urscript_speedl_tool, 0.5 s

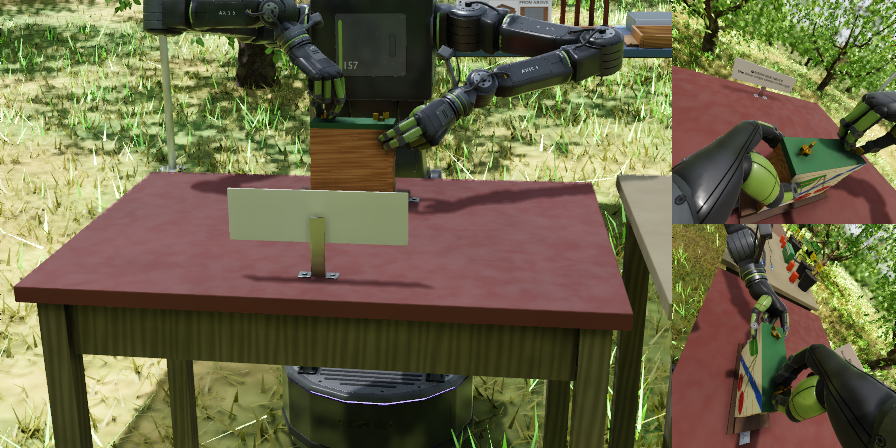R -29 432 1968, 0 100 0, 79 0 -61, 15, tips 14 32 124, 23 61 125, 7 62 125, -10 40 67, -21 39 59. L 98 483 1944, -86 48 17, 18 -2 98, 49, tips 16 -15 124, 25 -79 126, 7 -79 125, -10 -43 56, -22 -42 50. Base. Camera 616, -1 32 95, 100 2 0

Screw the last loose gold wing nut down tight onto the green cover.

speedl(in_tool([-0.003, 0.006, 0.001, 0.01, 0.00, 1.74]), a=5) # right
rq_move(255) # right
set_thumb([0.004, 0.031, -0.011]) # right
set_index([-0.002, -0.012, -0.003]) # right
set_middle([-0.001, -0.014, -0.006]) # right
set_ring([0.000, 0.000, -0.007]) # right
set_little([0.001, 0.000, -0.005]) # right
speedl(in_tool([0.000, 0.000, 0.000, 0.00, 0.00, 0.00]), a=5) # left
rq_move(163) # left
set_thumb([0.000, 0.000, 0.000]) # left
set_index([0.000, 0.000, 0.000]) # left
set_middle([0.000, 0.000, 0.000]) # left
set_ring([0.000, 0.000, 0.000]) # left
set_little([0.000, 0.000, 0.000]) # left
set_base([0.000, 0.000, 0.000])
